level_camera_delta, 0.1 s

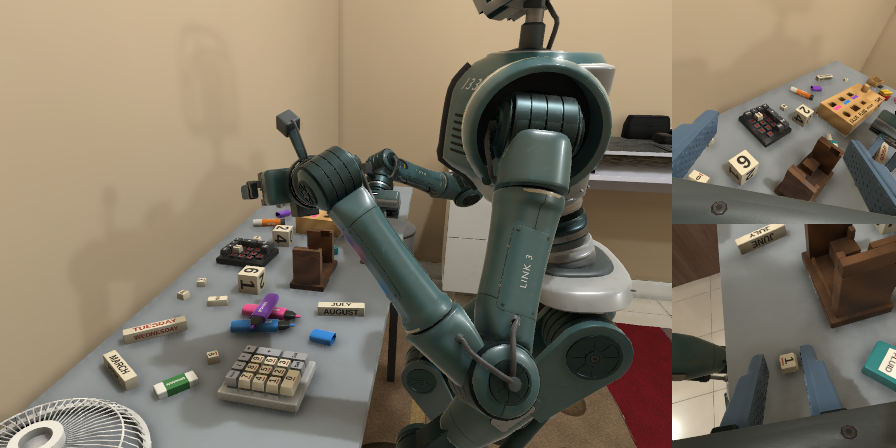R 67 381 925, -22 64 -74, -96 1 29, 29. L -85 203 711, -37 31 88, 92 -1 39, 110. Base. Camera 426, 0 35 94, 100 0 0

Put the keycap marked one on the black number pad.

R495513488500499500500 L500500500 B500500500
